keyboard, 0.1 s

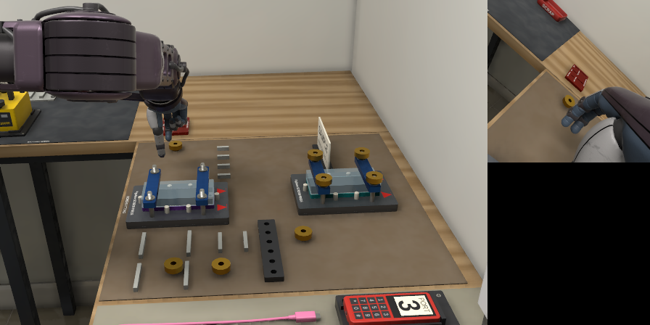R -153 451 908, -1 100 1, -4 -1 100, 46, tips 13 11 105, 20 68 105, 5 70 105, -8 34 55, -18 33 50. Base. Camera 537, -1 48 88, 100 2 0

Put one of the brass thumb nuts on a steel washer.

> d1 f3 w17 q4 x8 index 0 -3 0
